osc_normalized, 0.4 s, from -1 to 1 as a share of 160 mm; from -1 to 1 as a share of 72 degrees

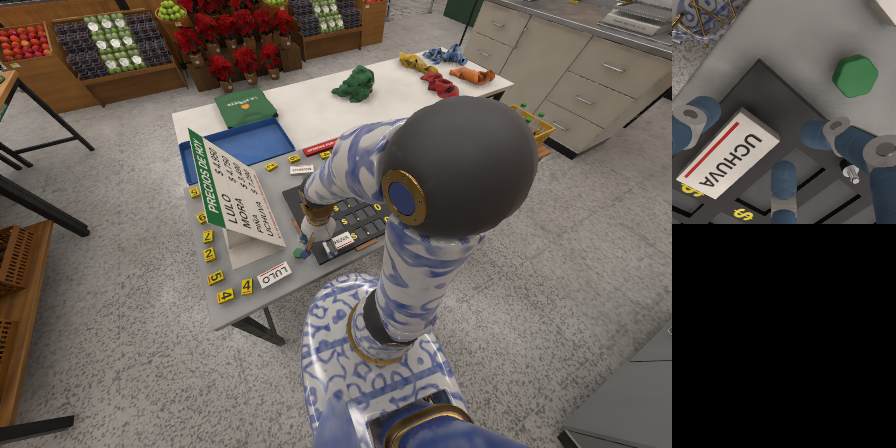R 335 80 69, 8 3 -100, 91 41 9, 48, tips 0 -54 147, 18 11 147, -18 10 147. Base. Camera 7 130 670, 52 -17 -84, -30 -95 0

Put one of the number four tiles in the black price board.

[-0.159, 0.397, -0.006, -0.010, 0.006, 0.483, 0.33, 0.000, 0.000, 0.000, 0.000, 0.000, 0.000, 0.000, 0.000, 0.000, 0.000, 0.000, 0.000]
